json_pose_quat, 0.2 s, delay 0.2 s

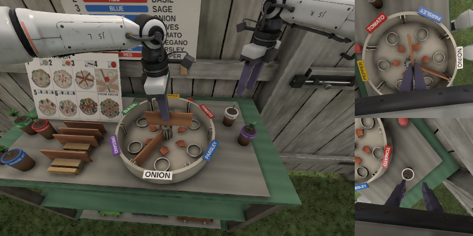R 594 -309 200, 0 0 -100, 49 -87 0, 49. L 503 1 169, -2 -8 -100, -99 15 0, 5. Base. Head -5 46. Camera 150 -7 523, 69 -6 -72, -9 -100 0
{"right": {"position": [0.594, -0.309, 0.200], "rotation": [0.001, 0.967, 0.256, -0.002], "gripper": 0.049}, "left": {"position": [0.503, 0.001, 0.169], "rotation": [0.033, 0.653, -0.756, 0.026], "gripper": 0.005}, "base": [0.000, 0.000, 0.000], "head": [-0.088, 0.804]}

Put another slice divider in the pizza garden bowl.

{"left": {"position": [0.506, -0.072, 0.166], "rotation": [0.032, 0.653, -0.756, 0.030], "gripper": 0.000}}
